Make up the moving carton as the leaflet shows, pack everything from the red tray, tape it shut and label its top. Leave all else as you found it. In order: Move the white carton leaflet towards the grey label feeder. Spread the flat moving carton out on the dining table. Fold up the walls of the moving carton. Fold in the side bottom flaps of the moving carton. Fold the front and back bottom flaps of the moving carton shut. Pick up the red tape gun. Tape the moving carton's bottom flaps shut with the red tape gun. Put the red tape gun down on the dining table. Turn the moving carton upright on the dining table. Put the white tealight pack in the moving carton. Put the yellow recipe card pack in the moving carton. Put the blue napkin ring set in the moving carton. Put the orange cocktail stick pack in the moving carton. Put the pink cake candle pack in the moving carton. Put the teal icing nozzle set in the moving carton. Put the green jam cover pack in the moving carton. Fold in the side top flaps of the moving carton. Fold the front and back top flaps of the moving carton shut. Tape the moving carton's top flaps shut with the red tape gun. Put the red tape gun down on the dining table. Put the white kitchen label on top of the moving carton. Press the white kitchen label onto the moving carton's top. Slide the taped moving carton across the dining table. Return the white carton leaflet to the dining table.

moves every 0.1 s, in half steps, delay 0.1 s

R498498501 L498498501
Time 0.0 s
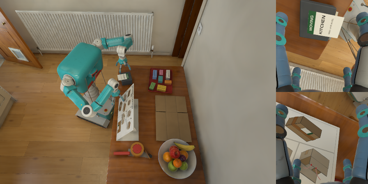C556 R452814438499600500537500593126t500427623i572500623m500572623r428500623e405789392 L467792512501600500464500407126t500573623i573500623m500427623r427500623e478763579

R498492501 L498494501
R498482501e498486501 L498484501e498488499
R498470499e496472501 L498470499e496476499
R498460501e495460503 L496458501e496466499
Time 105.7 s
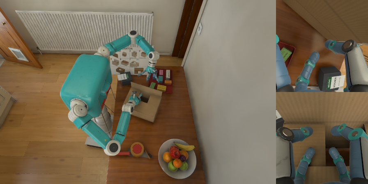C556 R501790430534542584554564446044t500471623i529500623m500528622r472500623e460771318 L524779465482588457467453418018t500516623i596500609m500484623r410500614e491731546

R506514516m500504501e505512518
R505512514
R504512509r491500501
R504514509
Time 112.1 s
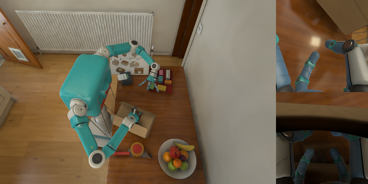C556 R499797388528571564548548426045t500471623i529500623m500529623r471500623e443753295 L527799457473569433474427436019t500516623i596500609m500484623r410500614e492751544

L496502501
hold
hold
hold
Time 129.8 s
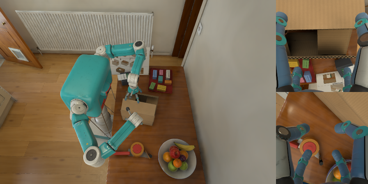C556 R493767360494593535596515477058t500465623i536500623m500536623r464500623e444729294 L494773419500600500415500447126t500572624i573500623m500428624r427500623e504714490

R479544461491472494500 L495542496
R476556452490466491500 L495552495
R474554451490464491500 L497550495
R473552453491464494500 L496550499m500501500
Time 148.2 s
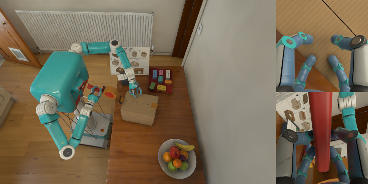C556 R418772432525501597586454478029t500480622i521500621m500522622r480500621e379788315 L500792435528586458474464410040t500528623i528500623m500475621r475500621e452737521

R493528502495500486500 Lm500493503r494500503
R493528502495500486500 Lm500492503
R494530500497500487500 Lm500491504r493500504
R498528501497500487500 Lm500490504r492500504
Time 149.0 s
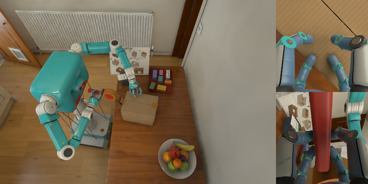C556 R418784432525501597578440480029t500480622i521500622m500522622r480500621e382783312 L500791435528586458474465410040t500528623i528500623m500475622r475500622e452737520

R520512495 Lm500486504r488500503
Lm500485504
Lr487500503
Lm500484503r486500503
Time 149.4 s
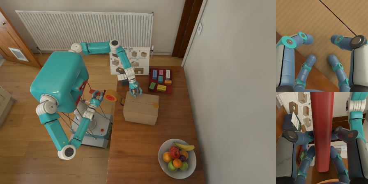C556 R420786431526500597577440480028t500480621i521500622m500522622r480500621e383782312 L500791435529586458474465410040t500528623i528500623m500475622r475500622e452737520

Lm500483503
R506496500 Lr485500503
R504498501 Lm500482504r484500504
R504510501 Lm500481504
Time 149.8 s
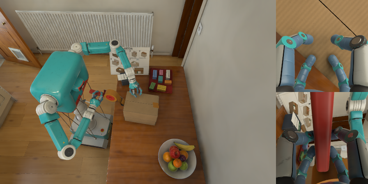C556 R420786431526500597577440480028t500480621i521500622m500522622r480500621e383782312 L500791435529586458474465410041t500528623i528500623m500474622r475500622e452737520

R504522501 Lr483500504
R504526501 Lm500480503r482500503
R506520500499500498500
R513492497500498508500 Lm500479503r481500503
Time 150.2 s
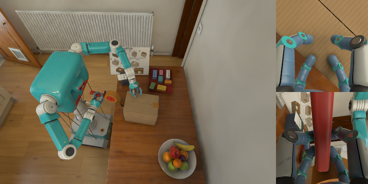C556 R420791432526500597577440480028t500480621i521500622m500522622r480500621e384782312 L500791435529586458474465410041t500528623i528500623m500474623r474500623e452737520

R522460496502500521500
R528446495505500526500 Lm500479503
R533446494505500526500 Lr481500503
R535446495506500524500 Lm500479503
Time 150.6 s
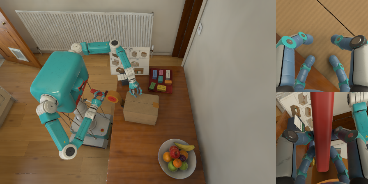C556 R425783431525502597588459478028t500481621i521500622m500522622r480500621e388777311 L500791434529586458474465410043t500528623i528500623m500472623r472500623e452737520

R537446493506500524500
R541448493504500524500
R543452493504500524500 Lm500479503r481500503
R545456494506500522500
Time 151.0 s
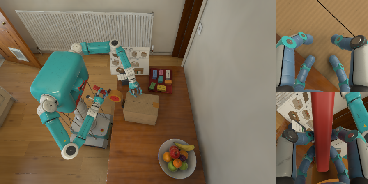C556 R432773429524503597595482477028t500481621i521500622m500522622r480500621e396763310 L500791434529586458474465410043t500528623i528500623m500472623r472500623e452737520

R546458492504500522500
R548458490504500524500 Lm500478503
R550462491504500522500 Lr480500502
R555466490504500522500
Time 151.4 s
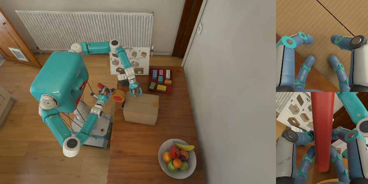C556 R441765427524504597597505476027t500481621i521500622m500521622r480500621e406739312 L500791434529586458474465410043t500528623i528500623m500472623r472500623e452737520

R553470489504500522500
R538480492501500511500
Lm500479503
Lr483500503
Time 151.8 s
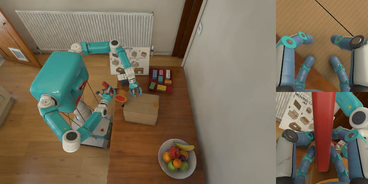C556 R447761426522504597596519477027t500481621i522500622m500521622r480500621e408729315 L500791435529586458474465410045t500528623i528500623m500471623r470500623e452737520

hold
R511496499498502493500 Lm500480503r484500503
R519494497499502496500
R529492493500502500500
R535492493499502502500 Lr485500503
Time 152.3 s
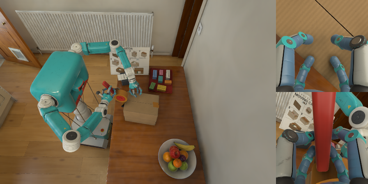C556 R449761426522504597595521477027t500481621i522500622m500521622r480500621e409727315 L500791435529586458474465410045t500528623i528500623m500470623r470500623e452737520

R537490493499502502500
R539490492500502500500
R540494490498502499500 Lm500481503
R531500492 Lr486500503
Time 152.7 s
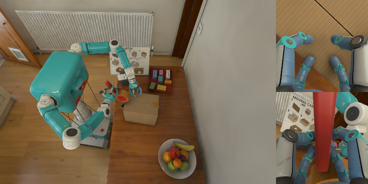C556 R453759425522504598593529478027t500481621i522500622m500521621r479500621e410723318 L500791435529586458474465410045t500528623i528500623m500470623r470500623e452737520

R522504494496504491500 Lm500482503
Lr487500503
hold
R516506494 Lm500483503r488500503
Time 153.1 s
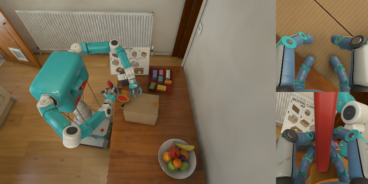C556 R454758425521504598592532479026t500481621i522500622m500521621r479500621e411722319 L500791435529586458474465410045t500528623i528500623m500470624r469500624e452737520

R503508497495504486500
R490508499496502482500 L498522501
R479506501498502483500 L497496503m500484503r489500503
R471500500500502485500 L494466509r489500502
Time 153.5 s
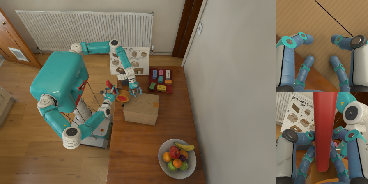C556 R453759425521504598593529478027t500481621i522500622m500521621r479500622e410724317 L500791435529586458474465410045t500528623i528500623m500470624r469500624e452737520

R464496503499500487500 L487450525r493500501
R461490506499498487500 L479450546m500505499r506500498
R471464507 L473464561m500513497r510500497
R486438506 L472478565m500514497r510500497
